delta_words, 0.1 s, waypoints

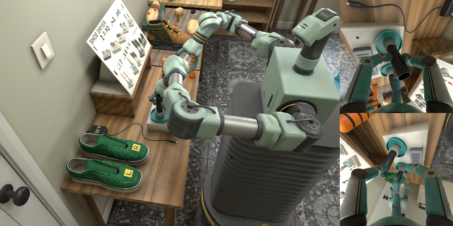R 54 741 972, -49 82 -29, 60 8 -79, 47, tips 0 -32 147, 27 16 147, -27 16 146. L -38 797 809, -27 94 20, -90 -18 -40, 24, tips 0 21 145, 16 -9 145, -18 -9 145. Base. Camera 951, 1 73 68, 100 -1 0

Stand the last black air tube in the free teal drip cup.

R left 14 away 36 tipaway 4 cw 5 tipleft 1 open 1t500500500i500500500m500500500 L down 1 tipaway 0 close 12t500501501i500500500m500499500 B500500500
